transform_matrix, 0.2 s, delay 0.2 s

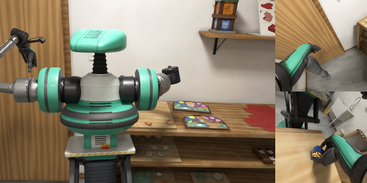R 414 -85 42, -1 2 -100, -66 75 2, 25, tips 15 18 124, 15 71 125, 7 44 71, -10 40 63, -21 40 57. L 447 374 329, 1 0 -100, -100 0 -1, 96, tips 15 12 123, 21 -106 124, 4 -106 125, -13 -107 122, -28 -104 102. Base. Camera -942 15 681, 93 -17 -33, -16 -99 5
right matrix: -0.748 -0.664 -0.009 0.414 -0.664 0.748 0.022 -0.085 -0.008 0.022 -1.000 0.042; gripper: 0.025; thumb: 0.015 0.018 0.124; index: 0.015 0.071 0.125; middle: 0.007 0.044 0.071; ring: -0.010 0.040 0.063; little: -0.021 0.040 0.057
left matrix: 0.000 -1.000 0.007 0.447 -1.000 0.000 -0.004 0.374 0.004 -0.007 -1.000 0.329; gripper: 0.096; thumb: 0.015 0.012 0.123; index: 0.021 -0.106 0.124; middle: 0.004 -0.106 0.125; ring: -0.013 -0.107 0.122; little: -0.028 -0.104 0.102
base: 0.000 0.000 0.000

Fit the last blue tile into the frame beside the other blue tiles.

right matrix: -0.901 -0.433 -0.008 0.412 -0.433 0.901 0.015 -0.160 0.001 0.017 -1.000 0.069; gripper: 0.009; thumb: 0.015 0.027 0.123; index: 0.016 0.064 0.124; middle: 0.007 0.044 0.067; ring: -0.010 0.040 0.060; little: -0.021 0.040 0.055
left matrix: 0.000 -1.000 0.008 0.447 -1.000 0.000 -0.004 0.373 0.004 -0.008 -1.000 0.329
